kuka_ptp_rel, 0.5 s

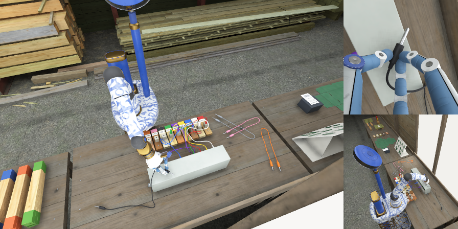R joints 7 27 12 106 28 28 28, 593 102 169, 35 33 -88, 67 -74 -1, 6, tips 0 -23 146, 8 1 147, -2 1 146. Torso joints 579. Base. Camera 960 53 1092, -61 18 -77, 31 95 -3

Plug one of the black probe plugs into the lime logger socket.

PTP_REL {A1 -0.29, A2 0.17, A3 -0.15, A4 -0.20, A5 -0.17, A6 -0.01, A7 0.29}
GRIP(11.3)
SET_base({forward -38.5, left -58.4, turn_left 0.00})
